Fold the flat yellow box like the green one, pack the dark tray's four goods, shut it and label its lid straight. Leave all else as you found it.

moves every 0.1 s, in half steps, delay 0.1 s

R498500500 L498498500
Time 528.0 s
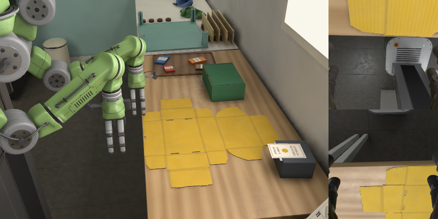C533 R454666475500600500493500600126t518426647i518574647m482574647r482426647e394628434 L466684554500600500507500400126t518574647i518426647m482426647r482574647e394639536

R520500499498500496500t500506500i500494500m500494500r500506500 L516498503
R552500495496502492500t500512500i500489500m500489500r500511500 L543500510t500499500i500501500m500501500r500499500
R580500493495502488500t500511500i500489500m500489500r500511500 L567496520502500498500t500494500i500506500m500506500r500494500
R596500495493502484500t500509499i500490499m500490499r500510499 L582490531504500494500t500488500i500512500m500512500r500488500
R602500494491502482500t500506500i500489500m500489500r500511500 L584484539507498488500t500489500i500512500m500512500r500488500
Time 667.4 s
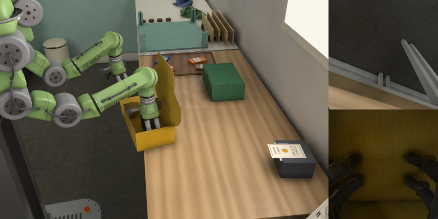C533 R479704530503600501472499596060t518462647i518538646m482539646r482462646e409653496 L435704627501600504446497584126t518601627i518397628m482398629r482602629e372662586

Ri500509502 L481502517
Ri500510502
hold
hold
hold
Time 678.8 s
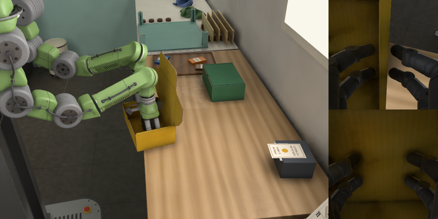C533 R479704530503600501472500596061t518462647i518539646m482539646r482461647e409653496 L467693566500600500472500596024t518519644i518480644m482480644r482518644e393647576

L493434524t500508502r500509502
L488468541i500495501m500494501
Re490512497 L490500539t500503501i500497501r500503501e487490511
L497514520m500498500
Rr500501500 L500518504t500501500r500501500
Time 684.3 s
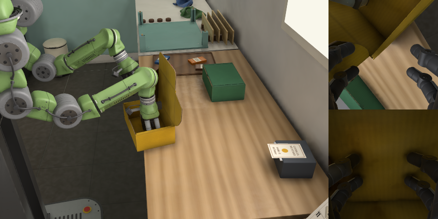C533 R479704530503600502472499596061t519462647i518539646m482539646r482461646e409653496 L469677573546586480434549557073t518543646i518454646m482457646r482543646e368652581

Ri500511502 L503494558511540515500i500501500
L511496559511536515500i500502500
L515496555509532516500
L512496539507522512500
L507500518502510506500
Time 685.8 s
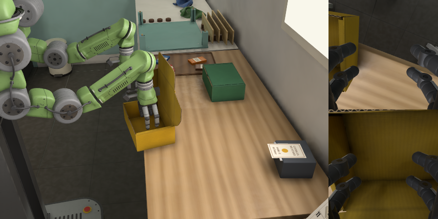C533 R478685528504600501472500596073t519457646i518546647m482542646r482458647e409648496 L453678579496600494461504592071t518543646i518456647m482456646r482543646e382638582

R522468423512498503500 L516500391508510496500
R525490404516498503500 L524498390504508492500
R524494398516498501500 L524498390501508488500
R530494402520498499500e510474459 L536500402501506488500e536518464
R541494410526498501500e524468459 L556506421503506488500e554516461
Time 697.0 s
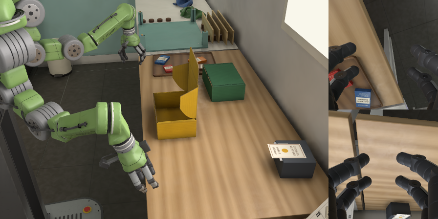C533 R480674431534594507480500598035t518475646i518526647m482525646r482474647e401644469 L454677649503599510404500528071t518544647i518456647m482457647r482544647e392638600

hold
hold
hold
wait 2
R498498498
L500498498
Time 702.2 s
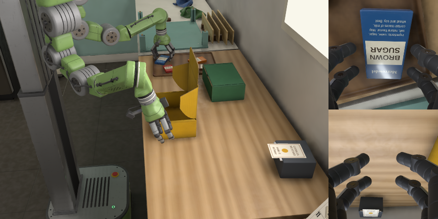C533 R494674486534594503492500600035t518475646i518526647m482525646r482474647e421644534 L494703709504599510407500537071t518544647i518456647m482457647r482544647e424649665

hold
Lt500497500i500503500m500503500r500497500
Lt500495500i500505500m500505500r500495500
Lt500495500
Lt500495500i500505500m500505500r500495500
Lt500495500i500505500m500505500r500495500
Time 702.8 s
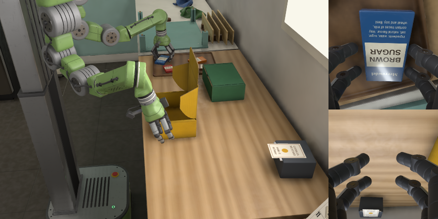C533 R494674486534594503492500600035t518475646i518526647m482525646r482474647e421644534 L494703708504599510407500537064t518539647i518459646m482461647r482540647e424649665

Lt500495500i500505500m500505500r500495500
Lt500495500i500505500m500505500r500495500
Lt500499500i500505500m500501500r500495500
Lt500501500i500505500r500500499
Lt500496499m500506499r500495499
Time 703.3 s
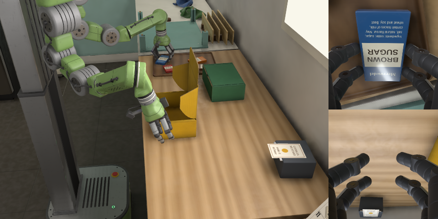C533 R494674486534594503492500600035t518475646i518526647m482525646r482474647e421644534 L494703708504599510407500537056t518535647i518463647m482464647r482535647e424649665

Lt500492499i500509499m500512498r500490498
Lt500488498i500514498m500516497r500484497
Lt500490498
hold
Lr500487497
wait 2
L498464498
L500428494500502500500
L504412472500516500500
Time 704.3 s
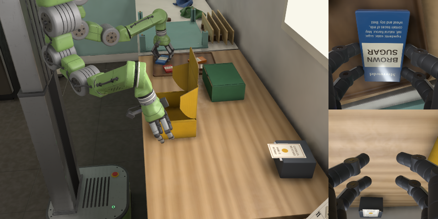C533 R494674486534594503492500600035t518475646i518526647m482525646r482474647e421644534 L494701708504599509407500537052t518533646i518464647m482465647r482533646e424648665

L509414443500530500500
L514428421500538500500
L517446407500540502500
L518468397500536502500
L520484391498530500500e498498470
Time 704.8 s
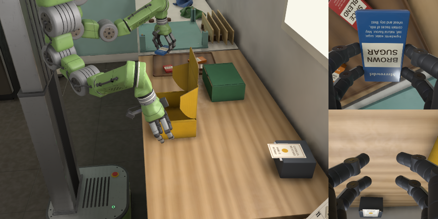C533 R494674486534594503492500600035t518475646i518526647m482525646r482474647e421644534 L497682693506599509420500560052t518533646i518464647m482465647r482533646e424641660

L518492391498526500500e498502470
L514496389498526500500e498500470
L506496389498524500500e494500470
L496498390498522500500
L486498391498522500500
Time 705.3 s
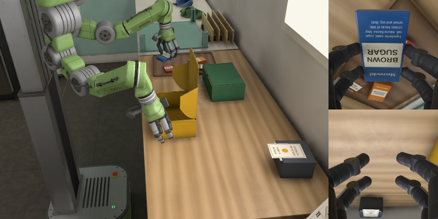C533 R494674486534594503492500600035t518475646i518526647m482525646r482474647e421644534 L501679660508599507439500579052t518533646i518464647m482465647r482533646e422641650

L478498391498520500500
L470500394498518500500
L466500396498518500500
L464498396498518500500
L464498396498518500500
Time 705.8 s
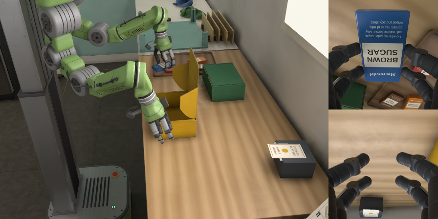C533 R494674486534594503492500600035t518475646i518526647m482525646r482474647e421644533 L495679634509599506453499588052t518533646i518464647m482465647r482533646e417641645

Re500498500 L468498394498520500500e497502476
L474498393498522500500
L484498391498522500500
L490496390498524500500
L500496390498524500500
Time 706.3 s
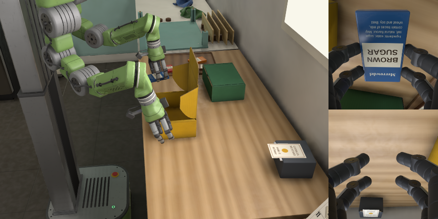C533 R494674486534594503492500600035t518475646i518526647m482525646r482474647e421644534 L488679605510599504470499595052t518533646i518464647m482465647r482533646e417640638

L508496391498522500500
L518496395498516500500
L526498396498512500500
L534500398498508500500
L540500398496506498500
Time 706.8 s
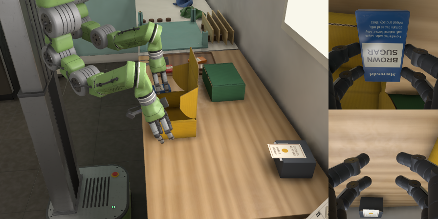C533 R494674486534594503492500600035t518475646i518526647m482525646r482474647e421644534 L491679575510599503487499599052t518533646i518464647m482465647r482533646e428635622

L542498399496504498500
L542498401498504498500
L539498410498504498500
L534498424
L520498457
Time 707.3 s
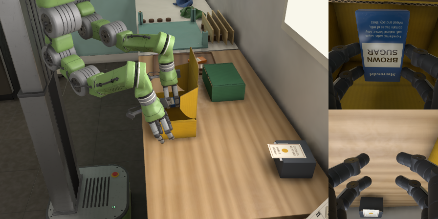C533 R494674486534594503492500600035t518475646i518526647m482525646r482474647e420644534 L502680548509600502491499600052t518533646i518464647m482465647r482533646e442624602

Re502498498 Le507500490
L500498504
L500496506498500498500
L500500504
L502522504
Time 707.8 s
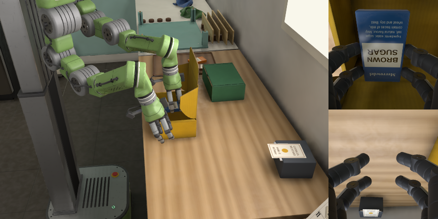C533 R494674486534594503492500600035t518475646i518526647m482525646r482474647e420644534 L505680542510599501492500600052t518533646i518464647m482465647r482533646e445621597

L504546504i500514497r500488498
L508566506498502498500
L508572508
L504564508
L502550504e508500496
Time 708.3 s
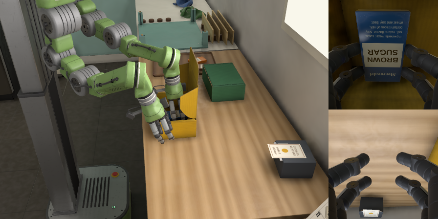C533 R494674486534594503492500600035t518475646i518526647m482525646r482474647e420644534 L507693543511599500493500600052t518533646i518465646m482465647r482534646e446626598

L500540502
L498532502t500493499i500510498m500511498r500490499
L496520504t500498500i500503500m500504500r500497500
Lt500501500i500499500m500499500r500501500
Lt500501500i500499500m500499500
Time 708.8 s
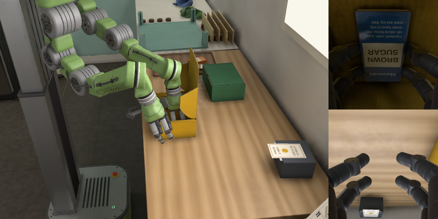C533 R494674486534594503492500600035t518475646i518526647m482525646r482474647e420643534 L507704543511599500493501600053t518534647i518464646m482465647r482534647e447627597

Lt500502500i500498500m500498500r500501500
Lt500502500i500498500m500498500r500502500
Lt500506500i500495500m500495500r500505500
Li500496500
R498498502 Li500498500m500497500
Lt500501500
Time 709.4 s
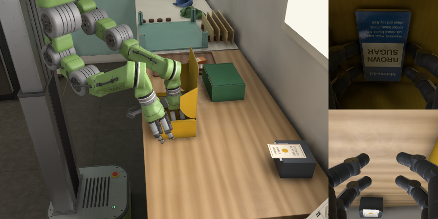C533 R494674486534594503492500600035t518475646i518526647m482525646r482474647e420643534 L507704543511599500493501600065t518540647i518459647m482460647r482539647e447627597

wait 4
L496496504
hold
hold
hold
L488466503t500503500i500498500m500498500r500503500
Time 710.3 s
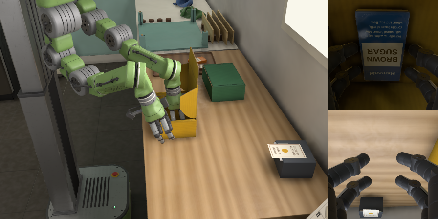C533 R494674486534594503492500600035t518475646i518526647m482525646r482474647e420643534 L507704543511599500493501600066t518541647i518459647m482459647r482540647e446627598

L476432501
L470410500t500502500
L466406506
L464418530
L463442560502498502500
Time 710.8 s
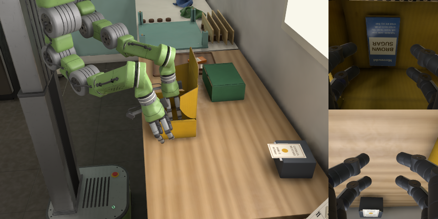C533 R494674486534594503492500600035t518475646i518526647m482525646r482474647e420643534 L502687543512599499493501600070t518543647i518457647m482457647r482543647e441626600

L467468586502496502500
L468488600500496502500
L468496606500496502500
L468496606502496502500
L470498606502494502500
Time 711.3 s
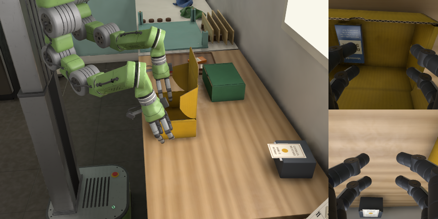C533 R494674486534594503492500600035t518475646i518526647m482525646r482474647e420643534 L493679565512599499490502600070t518543647i518457647m482457647r482543647e430632617

L472500606502494502500e455522563
L478500605502492502500e459522556
L482500607502490502500
L490502609502488502500
L498504610502486502500
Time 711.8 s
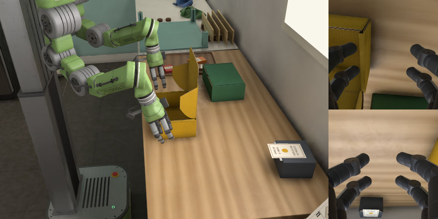C533 R494674486534594503492500600035t518475646i518526647m482525646r482474647e421644534 L487679593511599500484502599070t518543647i518457647m482457647r482543647e419637634

L512502607502486500500
L526500603502488500500
L540500598502492500500
L550500595502494502500
L555498591502494500500
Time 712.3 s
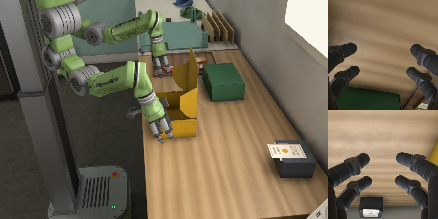C533 R494674486534594503492500600035t518475646i518526647m482525646r482474647e421644534 L492679620510599501474502596070t518543647i518457647m482457647r482543647e416639643

L557498591
L557498591502496498500
L557498589502494500500
L557498589
L557496589502496498500
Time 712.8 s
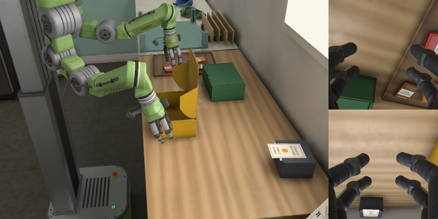C533 R494674486534594503492500600035t518475646i518526647m482525646r482474647e421644534 L508679644509600502469501595070t518543647i518457647m482457647r482543647e428637647

L557498589502494498500
L557498589502494498500
L557498589502496498500
L557496591502496498500
L557496589502496498500
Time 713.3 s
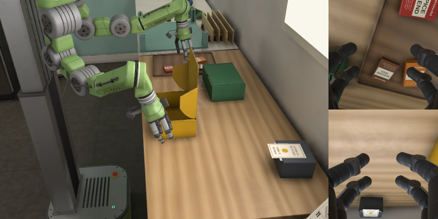C533 R494674486534594503492500600035t518475646i518526647m482525646r482474647e421644534 L524679668509600503465500594070t518543647i518457647m482457647r482543647e444633656

L557498589502494498500
L557508587
L555516583
L546530571502498496500
L537536556
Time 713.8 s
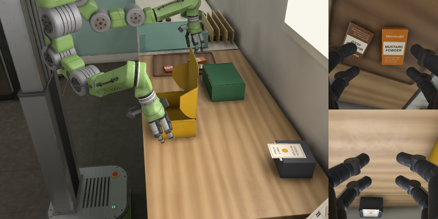C533 R494674486534594503492500600035t518475646i518526647m482525646r482474647e420644534 L539681691508600503462500593070t518543647i518457647m482457647r482543647e460625668

L520524531
L507506510
Le504518502
hold
L498500498500500500500
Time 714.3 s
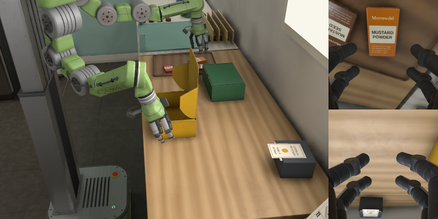C533 R494674486534594503492500600035t518475646i518526647m482525646r482474647e420644534 L545686699509599504462500592070t518543647i518457647m482457647r482543647e465623672

hold
hold
hold
hold
L496498498
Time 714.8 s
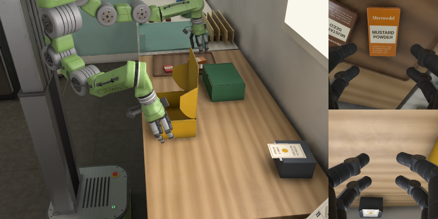C533 R494674486534594503492500600035t518475646i518526647m482525646r482474647e420644534 L545686699509599504462500592070t518543647i518457647m482457647r482543647e465623672

L496498496
hold
hold
hold
Re500490502 L496520500e502494500
L494540500e500502500
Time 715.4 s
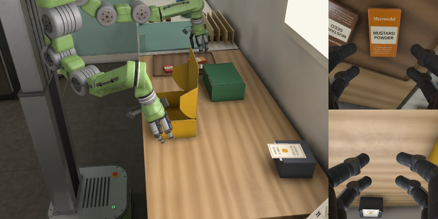C533 R494674486534594503492500600035t518475646i518526647m482525646r482474647e420644534 L545686699509599504462500592070t518543647i518457647m482457647r482543647e465623672

L494552500
L494558500
L496554500
L494548500
L496526500
